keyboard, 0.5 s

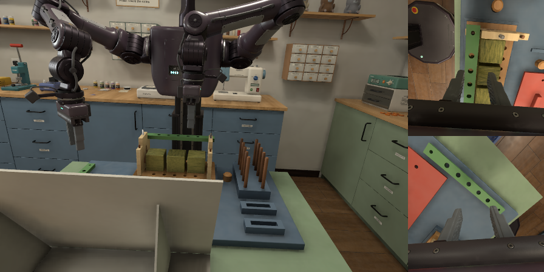R -360 271 661, 0 100 0, -71 0 70, 44. L -30 215 741, -1 100 0, -3 0 -100, 36. Base. Camera 409, 2 33 94, 100 -5 0

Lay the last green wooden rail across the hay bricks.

R> a3 f34 s14 q21 L> d113 r21 s29
